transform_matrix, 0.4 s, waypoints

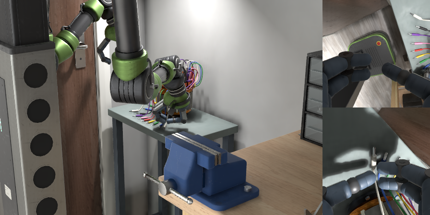R 434 89 17, -6 50 -87, -72 58 38, 1, tips 0 -9 127, 12 9 129, -12 9 129. L 334 272 209, -18 8 -98, 86 -47 -19, 13, tips 0 16 130, 12 -14 131, -12 -14 131. Base. Camera -619 -1353 672, 55 77 -32, 81 -59 -1
right matrix: -0.694 -0.718 -0.058 0.434 -0.644 0.582 0.497 0.089 -0.323 0.382 -0.866 0.017; gripper: 0.001; thumb: 0.000 -0.009 0.127; index: 0.012 0.009 0.129; middle: -0.012 0.009 0.129
left matrix: 0.474 0.863 -0.176 0.334 0.880 -0.467 0.080 0.272 -0.013 -0.193 -0.981 0.209; gripper: 0.013; thumb: 0.000 0.016 0.130; index: 0.012 -0.014 0.131; middle: -0.012 -0.014 0.131
base: 0.000 0.000 0.000

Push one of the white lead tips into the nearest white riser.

right matrix: -0.691 -0.721 -0.050 0.434 -0.636 0.573 0.516 0.089 -0.344 0.389 -0.855 0.005; gripper: 0.009; thumb: 0.000 -0.014 0.129; index: 0.012 0.013 0.130; middle: -0.012 0.012 0.129
left matrix: 0.475 0.863 -0.174 0.334 0.880 -0.468 0.083 0.273 -0.010 -0.192 -0.981 0.209; index: 0.012 -0.015 0.131; middle: -0.012 -0.015 0.131
